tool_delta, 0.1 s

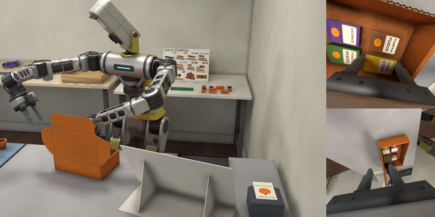R -568 606 1422, 51 84 -20, 35 1 94, 45. L -322 812 1383, -3 100 -7, 93 0 -37, 84. Base. Camera 853, 0 36 93, 100 0 0

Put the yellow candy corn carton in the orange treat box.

R500500500 L501500510500500500490
